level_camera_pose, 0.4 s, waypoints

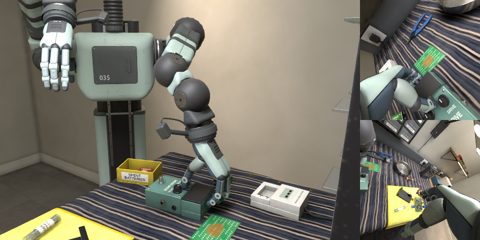R -219 83 588, 0 100 0, 17 0 -99, 81, tips 13 -10 103, 18 89 104, 3 90 105, -11 90 102. L 41 312 561, -32 93 16, -83 -36 44, 49, tips 13 -3 104, 17 -64 105, 3 -64 105, -11 -63 102. Camera 348, 0 26 96, 100 0 0
R445521397500600500517500401081t500500500i500500500m500500500r500500500 L510578390468593516417464544049t500500500i500500500m500500500r500500500

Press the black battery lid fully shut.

L510573390468594516417465544053t499502500i500496500m500496500r500496500
